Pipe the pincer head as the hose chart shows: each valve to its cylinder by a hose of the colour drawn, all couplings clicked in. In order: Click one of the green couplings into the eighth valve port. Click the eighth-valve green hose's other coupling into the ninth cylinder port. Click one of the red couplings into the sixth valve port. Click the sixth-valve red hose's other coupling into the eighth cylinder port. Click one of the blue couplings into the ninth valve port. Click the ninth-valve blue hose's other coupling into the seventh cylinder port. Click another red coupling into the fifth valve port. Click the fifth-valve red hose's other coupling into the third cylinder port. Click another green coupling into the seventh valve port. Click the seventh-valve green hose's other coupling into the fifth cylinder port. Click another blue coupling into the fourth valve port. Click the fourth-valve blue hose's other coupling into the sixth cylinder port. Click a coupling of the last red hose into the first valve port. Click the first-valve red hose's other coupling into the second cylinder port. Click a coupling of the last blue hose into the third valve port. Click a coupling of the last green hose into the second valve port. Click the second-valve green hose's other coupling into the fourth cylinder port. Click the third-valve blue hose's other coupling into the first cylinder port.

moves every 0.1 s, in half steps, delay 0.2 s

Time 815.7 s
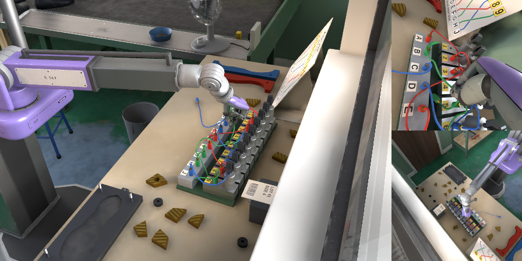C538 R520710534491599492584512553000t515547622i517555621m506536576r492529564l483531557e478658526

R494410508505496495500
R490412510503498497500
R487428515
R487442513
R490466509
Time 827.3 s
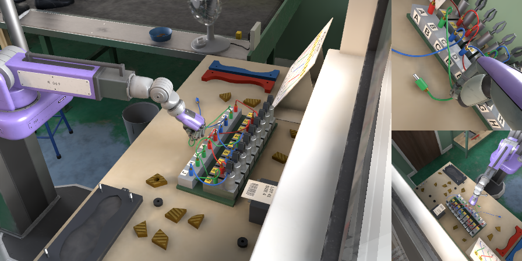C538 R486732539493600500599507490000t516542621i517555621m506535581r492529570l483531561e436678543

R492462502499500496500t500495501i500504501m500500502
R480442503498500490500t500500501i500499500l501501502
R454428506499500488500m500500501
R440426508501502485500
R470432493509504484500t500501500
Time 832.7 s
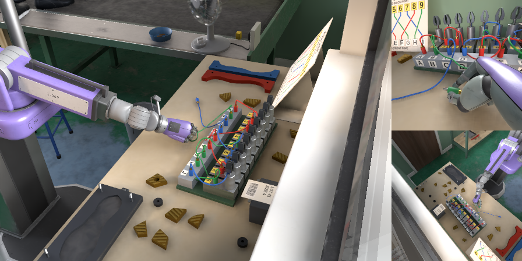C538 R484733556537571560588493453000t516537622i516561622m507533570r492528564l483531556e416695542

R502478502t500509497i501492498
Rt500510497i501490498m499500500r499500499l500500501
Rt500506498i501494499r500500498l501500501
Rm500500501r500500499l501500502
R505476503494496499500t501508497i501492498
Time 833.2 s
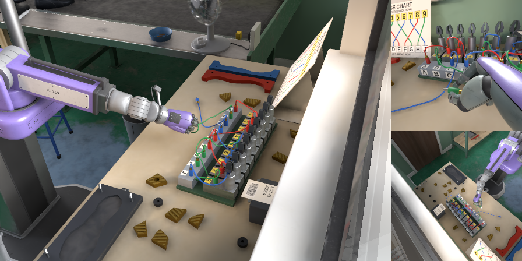C538 R485726556537570560588493453000t515537622i516561622m506533573r492529566l483531558e417690542

R519434512479486497500
R533404517466478493500l501500501
R539402520457474491500
R543414517455470490500t501510497i502490498m500500499r500500497l501500500
R542424511453468490500t501512496i502489497m500500497l501500499
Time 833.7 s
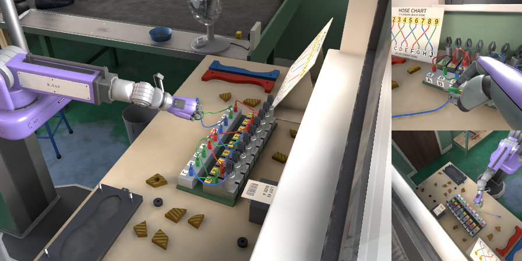C538 R491711559533581549593482468000t515537622i516561622m507533574r492529567l483531559e423676545

R542436503453468490500t501510497i501490498r500500496
R538446497453470490500t501508497i501492498
R537456493454470488500t501510497i501491498
R536464488452470488500t501512495i502489497m500500499
R537474483453470490500t501514495i501487497
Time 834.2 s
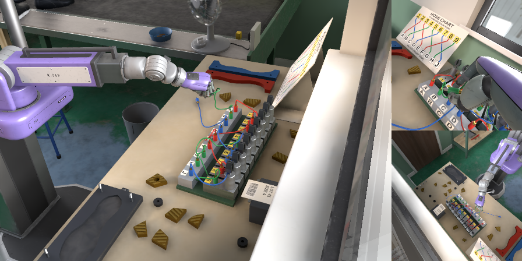C538 R501697559530593520595468505000t515537622i516561622m507533571r492529565l483531557e435661548

R536482479453470490500t502515494i502485496m500500499
R535490475453468490500t502516493i503484495
R536496469453468490500t502518493i503483495l501500500
R538502467453470490500
R537508463451470491500
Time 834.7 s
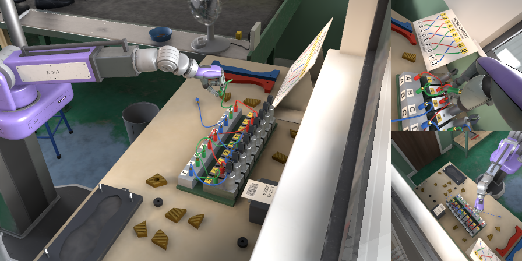C538 R511693552537592490585471543000t515537622i517560622m507533570r492529565l483531557e446656546

R534512461451470491500
R534516459451470491500
R533526457453470490500
R531540458453470490500
R528556463463476492500
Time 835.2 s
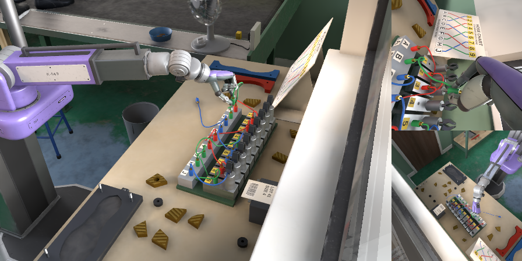C538 R522697542550579464568490573000t515536623i517559622m507533570r492529564l483531557e455659542

R522572472479486497500
R516576482491494498500t502517494i501486496m500500499
R509572488t502515494i501488496
R505558493t502517494i502486496
R501544496t501512496i501491498
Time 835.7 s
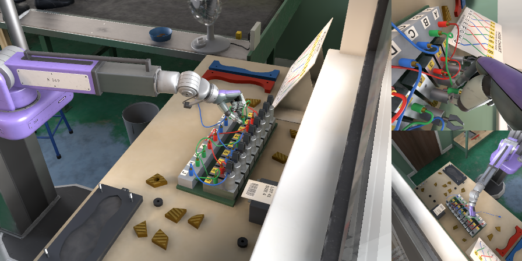C538 R528714536558570457558502581000t515536623i516560622m507533570r492529564l483531557e460675538

R500528498498502500500t501510497i501492498m500500501l500500501
Rm500500502r499501499l500500502
R498500498500500500500m500500503r499501500
R498496498l501500503
hold
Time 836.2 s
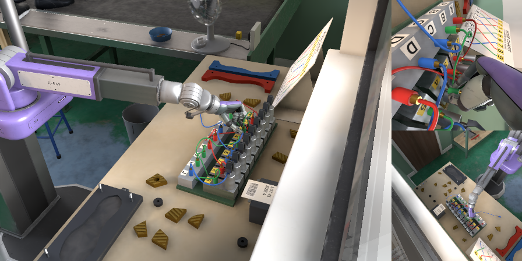C538 R528721535557570456559503581000t514536623i516560622m507533571r492529565l483531557e461680538

R498498498
R495502497507500494500
R493506497514500489500
R495508497512500491500
R498506498
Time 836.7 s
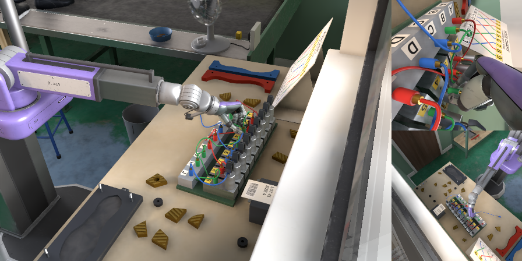C538 R528722535560569460559497581000t514536623i516560622m507533573r492530566l483531558e459682536

R500504500
R498502500
hold
R498500498
hold
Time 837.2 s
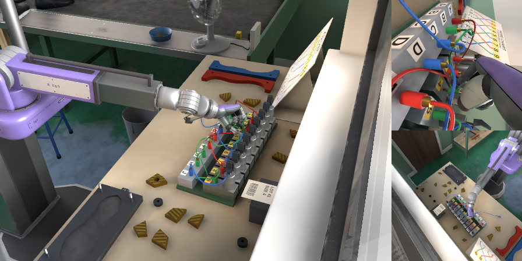C538 R528723535561569461559494581000t514536623i516560622m507533573r492530566l483531558e459684536

hold
R498498498t502513495i502489497r500500498l501500501
R498496498t502515495i502488497m500500499l501500500
R496494499t502516494i502486496m500500498r500499497l501500499
Rt502511496i501491498
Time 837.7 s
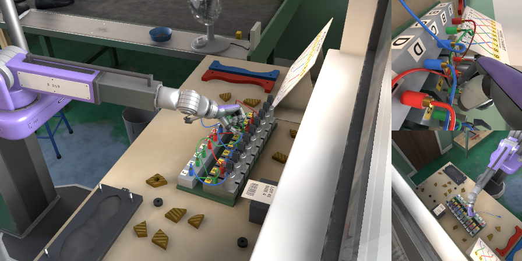C538 R528723535561570461559494581000t514537623i516560622m507533572r492530566l483531558e459684536

R496498501t502510496r500500498l501500501
Rm500500501
R498502498m500500502r499501500
Rl501501502
R498500498
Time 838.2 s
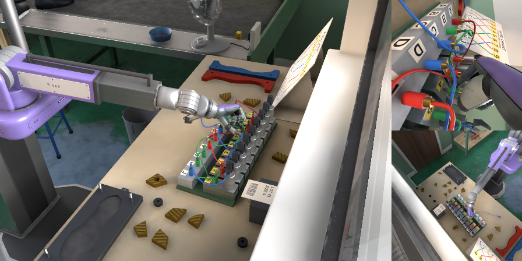C538 R528723535561570461559494581000t514536623i516560622m507533572r492529565l483530558e458684536

hold
hold
hold
R500498498
R502500498
R502502498
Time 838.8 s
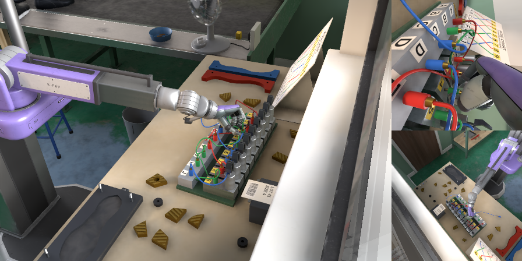C538 R528723535561570461559494581000t514536623i516560622m507533573r492530566l483531558e459685536

R500502498
R498502498t502512496
Rt502513495i502489497m500500499r500500498
Rt502515495i502488497m500500498l501500500
Rt502516494i502486496r500499497l500500499
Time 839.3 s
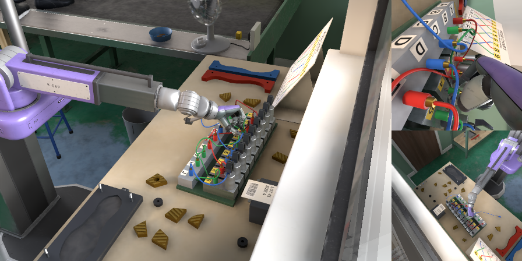C538 R528724535561569461559494581000t514536623i516560622m507533573r492530566l483531558e459685535

Rt503517493i502484495
Rt503519493i503483495m500500499
R500502498t503520492i503481494l501500500
Rt503521492
R500502498t504521491
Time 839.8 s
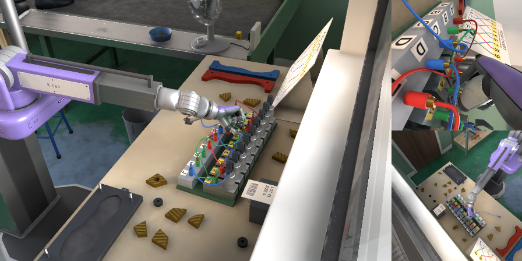C538 R528724535561570461559494581000t514537622i516560622m507533571r492529564l482531557e459685535

R500504498
R500506498
R500506498
R500506498
hold
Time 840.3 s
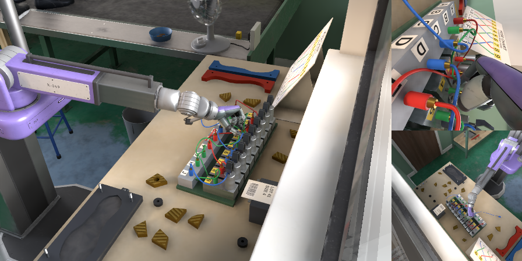C538 R528724535561569461559494581000t513537622i516559622m507533570r492529564l483531557e459686535

R500506498500500500500
hold
hold
hold
R502502498t504522491i503481494
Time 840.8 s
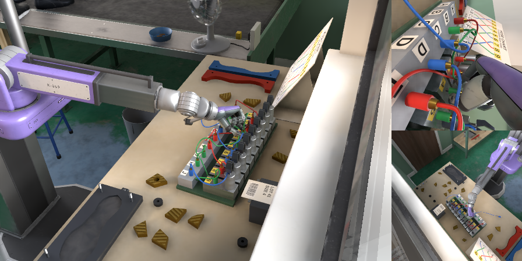C538 R528725535561569461559494581000t513537622i516559622m507533570r492529564l483531557e459686536

R502504498
hold
Ri503481493
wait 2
R500502498
R498500498t504521491i503481494
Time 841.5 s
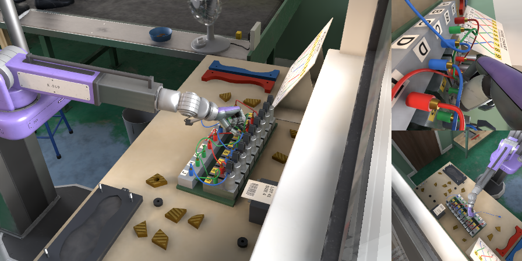C538 R528725535561569461559494581000t513537622i516560622m507533570r492529564l483531557e459686536

R498498498t504515494i503486496m500500503r500500502l500500502
R500498498500500502500t503503497i501496499m500501505r500500503l500500508
R500496498503498505500t502495499i499504500m499503512r499501509l500501512
R499492496507496511500t501494500i498505501m499504510l500501507
R501484494511496522500t501494500i498506501m499503509
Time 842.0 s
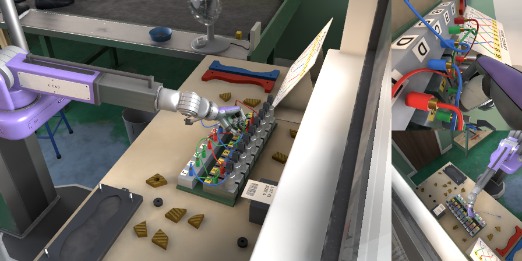C538 R528725535560571462558494581000t514535622i516560622m507534576r492529569l482531563e460685535

R505478493513494532500t500497500i499503500m500501506r500501503l500501502
R504476491516492535500i500501500r500501503
R504476491516492533500t500503500i500498500r500502504l501501505
R503480493512496526500t500504500i500499500m500500501r500501503
R502486498508498517500t500505500i500499500
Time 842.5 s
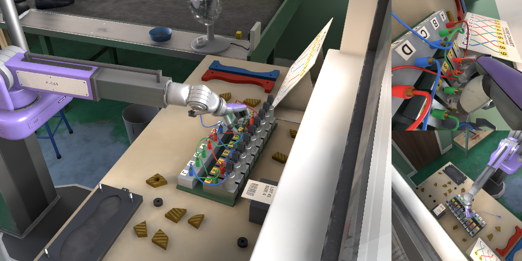C538 R529721534540588475554499584004t515531622i515565623m506536586r491531577l482532569e470675528

Rt500504500i500497499
R498496498t500504500i501495499
Rt500503500i500498500
Rt500504500i499507501
hold
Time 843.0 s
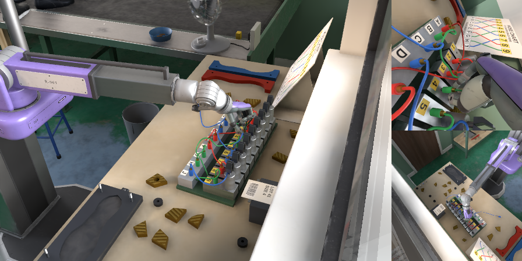C538 R529720534536591477554500584000t515537622i516562622m506536587r491531578l482532570e474672526

Rt500504500
Rt500504500
Rt500504500
Rt499505500
hold
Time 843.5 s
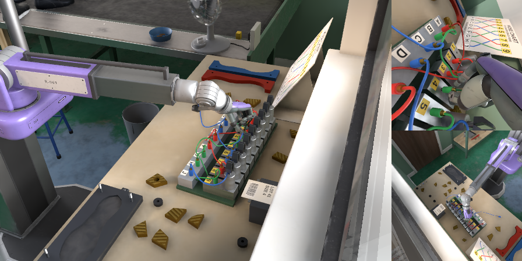C538 R529720534536591477554500584000t515540623i515569623m506537587r491531579l482532570e474672526

Rt500503499i501496500
Rt501509496i502489499m500499497r500499498l500500499
Rm500498496r500499496l501500497
Rt500509496i500492498m500498496l501499497
Rt500509497i500494499m500498496r500499496l501499496
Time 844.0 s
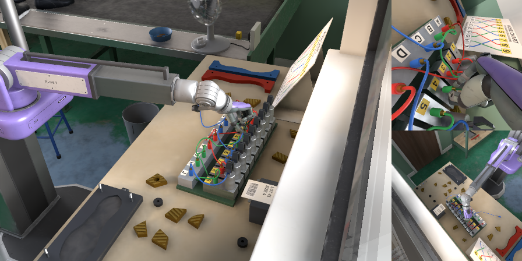C538 R529720534536591477554500584000t516542622i516562622m506537587r491531577l482532569e474672526

Rm500498496r500499496
Rt500510496i501493498m500498496r500499496l501500497
Rt501512496i502491498m500498496r500499496l501500497
Rt501513495i502490498m500498496r500499496l501500497
Rt501514494i502489497m501498496r500499496
Rt501515494i501487497m501498496r500500496l501500498
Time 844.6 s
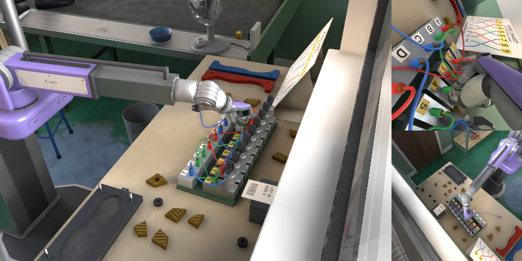C538 R529720534536591477554500584000t516542622i516562622m506537584r492529571l483531563e474672526

R496500499m501498496r500500496l501500497
R494506499t500510497i500493499r500500496l501500497
R494512499t500511496m500498496r500500496
R496518499t501514495i501492498
R498520498t501511496i501494499l501500501
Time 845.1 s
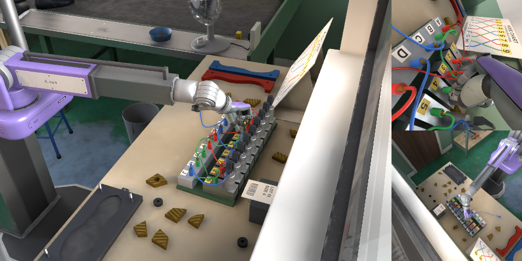C538 R528721534536590477554500584000t515542623i516560622m506536582r492529566l483531558e474673526

R499522496m500499496r499501500l500500503
R501524496r499501502l500500504
R501526496r499501503l500500504
R499520496m501498498r500500502l501500504
Rr500500501
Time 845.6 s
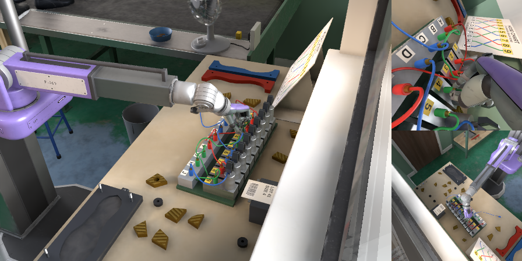C538 R528722534537590478554499584000t514543622i516562622m506537581r492530568l483531560e473675526

R501520494r500500501l501501503
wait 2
R502510498
R502502500m500498500
R502500500t502504498i501495499r500500501l500500502
Rt501494499i500501500m500499501r500501503
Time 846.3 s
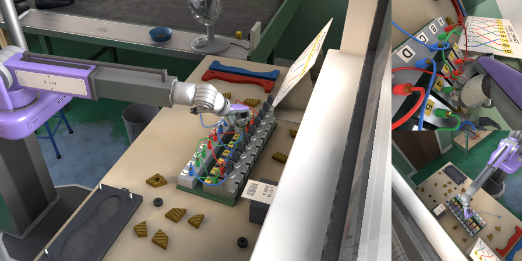C538 R528722534536590478554499584000t514543622i516562622m506537581r492530572l483531564e473675526

R500498498t500487500i499505501m500500502r500500505l499502504
R498494498t500486500i499506501r500501504l499502504
R492482502i499506500m500501504r499501504l500501505
R486468509t500496500i500502500r499502503
R479454515l500500501
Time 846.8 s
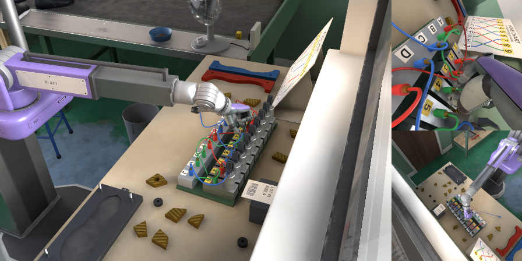C538 R528722534536591477554500584006t515530622i515566623m506536584r492531577l482533568e473673526

R474448522500500502500m500500501r501500500l500500501
R467446536507504505500r500499499
R459448554517510511500
R452460568529520518500
R452472577536526523500
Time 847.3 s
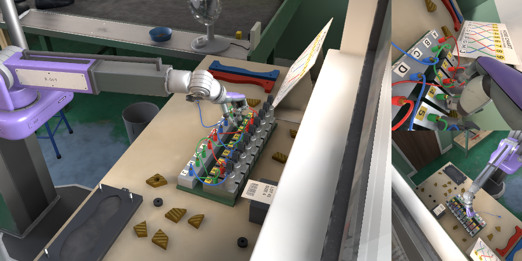C538 R522710540533592479556498583009t515528622i515567623m506537587r491532579l482532570e467663532

R453486581541528526500
R453498581541528526500
R453508581541530526500
R453514581543530525500
R454520578543530527500
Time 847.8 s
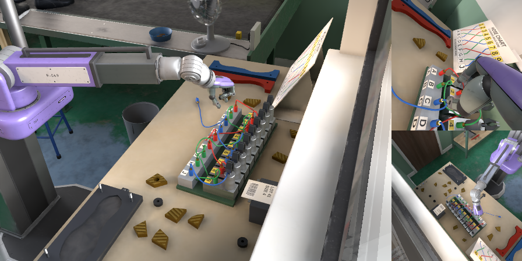C538 R510706561512599505574488566009t515528622i515567623m506537587r491531579l482532570e460662543

R456524578543528525500
R458532575541528526500
R459536573541528526500
R460542569541528526500
R463548564541528526500
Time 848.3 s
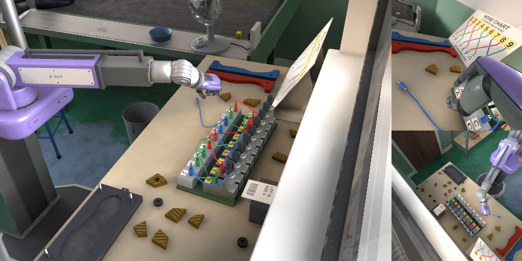C538 R498713583495592539591488539009t515528622i515567623m506537587r491531579l482532570e451672553

R469550554538526522500
R475548543533522519500
R482546529522516514500
R486544522514510509500
R492528512
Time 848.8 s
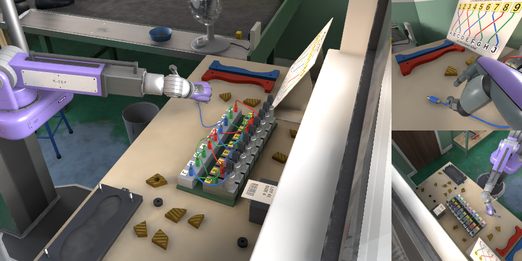C538 R491725598491574567599498516009t515528622i515567623m506537587r491531579l482532570e443688559

hold
hold
R500498498
hold
hold
R495512524500502492500
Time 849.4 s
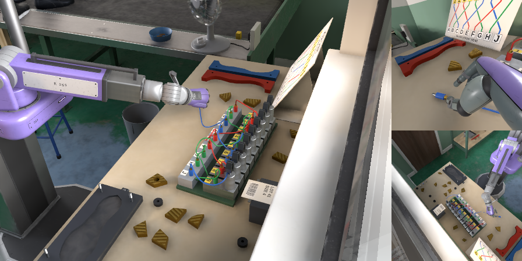C538 R490729600491571570599500513009t515528622i515567623m506537587r491531579l482532570e442692560

R492526547501504485500
R489534552501502487500
R492530539t500502500i499502500
R495526524t500504500i500498500
R497522513t500503500i500498500
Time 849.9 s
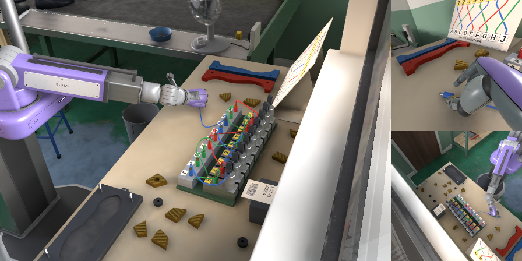C538 R489736609497571571599493512009t515528622i515568623m506537587r491531579l482532570e439698567

R497522505
R498518500t500502500
R498514500t498505498i501495499m500499498r500500497l501500499
Rt496509497i501490498m500498496r501499496l501499496
R500510502t496511496i501488497m500498496l502499496
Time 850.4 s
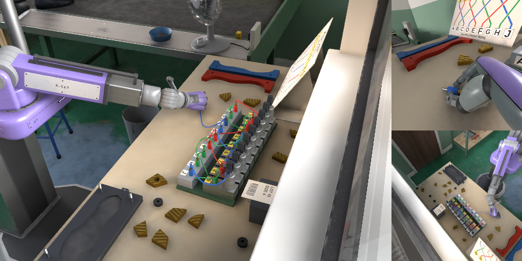C538 R488739610497570571599493511002t520534621i516566623m506536586r491531578l482532570e439702569

Rm500498496r500499496l502499496
Rt498506498m500498496r500499496l502500496
Ri501490498m500499496r500499496l501499496
Rm500499496r500499496l501499496
Rm500499496r500499496l500499496
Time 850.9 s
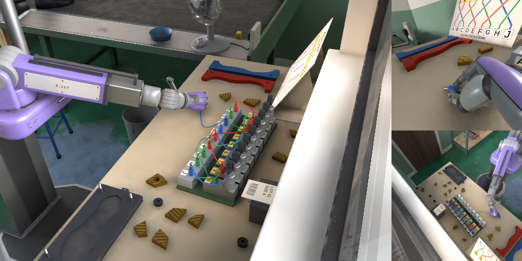C538 R489740611498570571599492511000t519539619i516564622m506533579r492530572l484531563e439702569

Rm501499496r500499496
Ri501489497m501499496r500499496l500500498
Rm500499496r500499496l500501498
hold
Rm500500497r500500497l500501499
R496506501
R498502500
R498498502i501489498m500501498r500501497l501500500
R498492500
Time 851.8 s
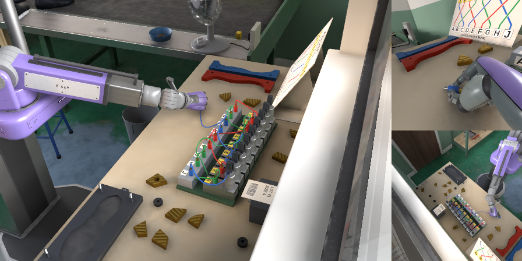C538 R489740611498570571599492511000t519539619i516564622m507532571r492528566l483531557e439702569

R498478498
R499460496t498507499i501489498
R500440490t499505500i501494499
R500426484t499505499i500496499m500500502r499501500l500500503
R504410470495498497500m500500504r499501501l500500504
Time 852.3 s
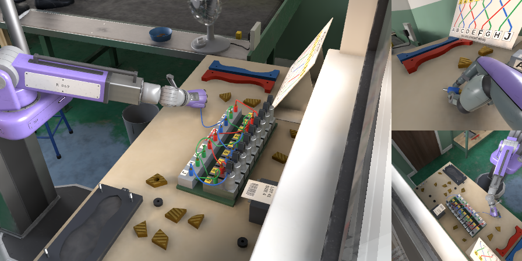C538 R489734610497571571599493511000t516536621i516561622m507533570r492529564l483531556e439696568

R508406461491496496500t501507498i501496499
R505436470493498495500t501508497i501494498m500500501r500500499l501500502
Rt501509497i501492498m500500499r500500497l501500500
Rt501510497i501490498m500500498l501500499
Rt501505498i501494499m500500498
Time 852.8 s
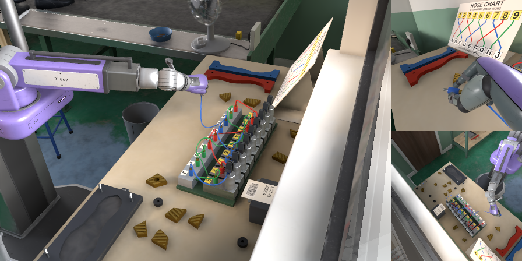C538 R490716604498574567599491513000t515537622i516561622m507533573r492530566l483531559e439681564

R498498498t500504499i500495499m500500501r500500499l501500502
Rm500500502r500500501
Ri500497499m500500503l501500504
R499494496t501507498i501496499
R507464476488496494500i501495499l500500502
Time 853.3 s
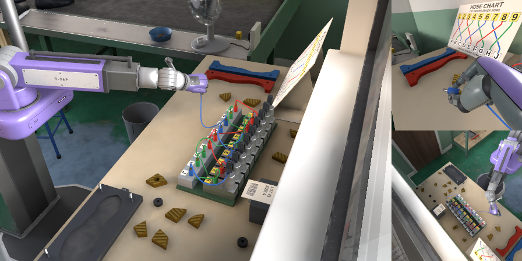C538 R490717604498574567599491513000t515535622i516561622m507533573r492529566l483531559e439682564

R517426449475490489500i501494499
R525402431468488485500m500500499r499500498
R532400425465488483500t501507497i501492498l501500500
R540404423463486482500t501509497i501491498m500500498r500500497l501500499
R549410425459484483500t501511496i501489497m500500497r500500496l501500498
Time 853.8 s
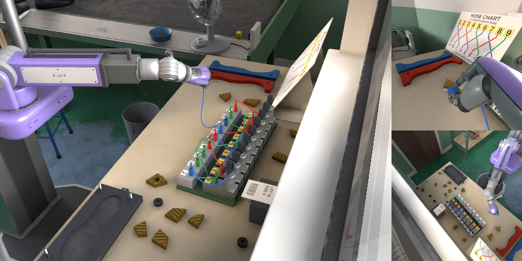C538 R494703593500584554597486521000t515536622i516561622m507533574r492529567l483531560e444664558

R560422431457484481500t502513496i502488497
R571434441454484478500t502514494i502486496m500500498
R578456455451482476500t502516494i502485496r500500498
R583478467450482477500m500500499l501500500
R584504481450482477500
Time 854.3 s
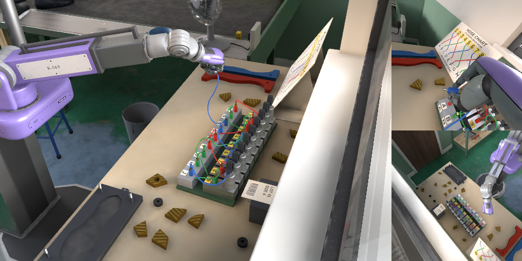C538 R512683574512598516589482542000t515537622i516560622m507533571r492529565l483531557e458644553

R580522492451482476500
R574540501451480474500
R567554507449480475500
R555558508449482475500
R545560506449482475500
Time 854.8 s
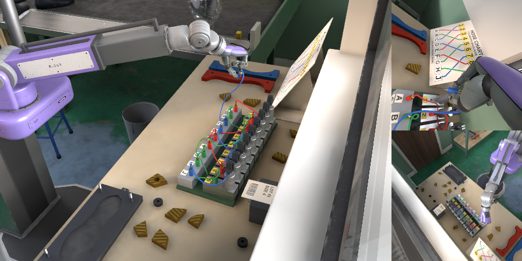C538 R531688570529594482578487561000t515536622i516559622m507533570r492529564l483531557e472648561

R533558499453482476500
R525556492456482477500
R516564490470488484500
R510578490
R506578490496498499500t501512495i501491498m500500499
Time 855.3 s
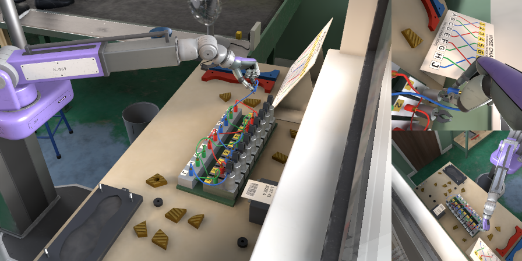C538 R542702569551573454566501575000t515536622i516559622m507533570r492529564l483531557e475665569

R503568493t501508497i501496499
R501552496m500500501
R499540496m500500502r499500499l501500502
R500520498m500500503r499500500
Rt501509497i501493498
